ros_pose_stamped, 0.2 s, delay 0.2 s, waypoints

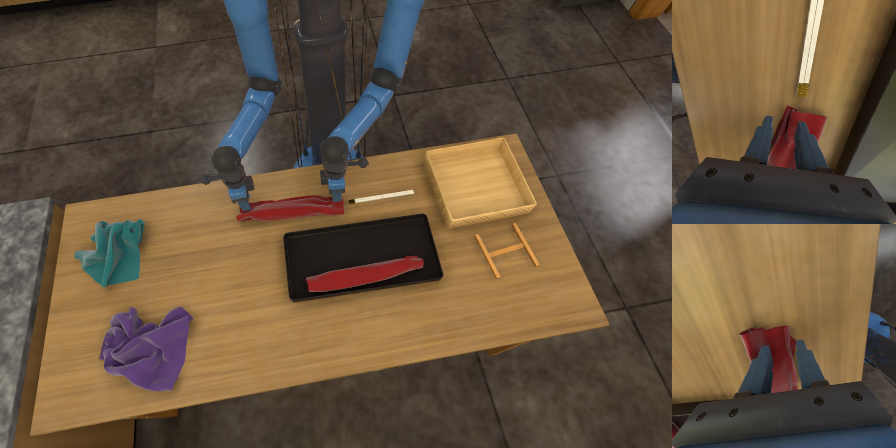R 366 -342 41, 2 0 -100, -100 -1 -2, 34. L 392 -47 41, 1 0 -100, 100 -9 1, 33. Base. Camera 1028 -145 1121, -44 6 -90, 18 98 -2
right_pose: {position: {x: 0.3663, y: -0.3421, z: 0.0414}, orientation: {x: -0.709, y: 0.705, z: -0.006, w: 0.008}}
right_gripper: {position: 0.0343}
left_pose: {position: {x: 0.3915, y: -0.0474, z: 0.0409}, orientation: {x: 0.739, y: 0.673, z: 0.006, w: 0.004}}
left_gripper: {position: 0.0325}
base: {forward: 0.0000, left: 0.0000, turn_left: 0.000}

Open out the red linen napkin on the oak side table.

right_pose: {position: {x: 0.3647, y: -0.3339, z: 0.0256}, orientation: {x: -0.706, y: 0.708, z: -0.001, w: -0.001}}
left_pose: {position: {x: 0.3928, y: -0.0497, z: 0.0249}, orientation: {x: 0.740, y: 0.672, z: 0.006, w: 0.005}}
base: {forward: 0.0000, left: 0.0002, turn_left: 0.000}
